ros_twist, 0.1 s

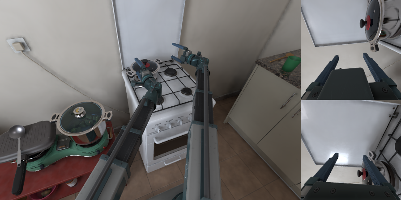R 874 -523 232, 95 32 -2, -2 0 -100, 80. L 769 -229 234, 100 7 -1, -1 0 -100, 80. Camera 38 -31 702, 66 -26 -70, -36 -93 0

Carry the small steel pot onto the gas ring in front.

right_twist: {linear: {x: -0.005, y: 0.008, z: -0.100}, angular: {x: 0.00, y: 0.00, z: 0.00}}
right_gripper: {position: 0.080}
left_twist: {linear: {x: 0.003, y: -0.002, z: -0.089}, angular: {x: 0.00, y: 0.00, z: 0.00}}
left_gripper: {position: 0.080}
